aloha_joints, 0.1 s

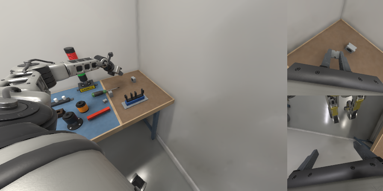R joints -10 138 53 132 -33 80 -115, 236 -155 327, 0 0 -100, 0 100 0, 110. L joints 57 76 -66 70 -99 35 6, 555 586 98, 70 13 -71, 17 -98 -1, 23. Torso joints 388. Base. Head 35 42. Camera 108 48 468, 61 43 -67, 57 -82 0
[0.988, 1.319, -1.144, 1.224, -1.732, 0.608, 0.098, 0.21, -0.177, 2.413, 0.929, 2.296, -0.572, 1.397, -2.015, 1.00, 0.388, 0.000, 0.000, 0.000, 0.611, 0.732]

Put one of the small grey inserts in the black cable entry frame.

[0.967, 1.429, -1.132, 1.440, -1.693, 0.621, 0.082, 0.16, -0.176, 2.413, 0.929, 2.296, -0.572, 1.397, -2.015, 1.00, 0.388, 0.000, 0.000, 0.000, 0.611, 0.732]
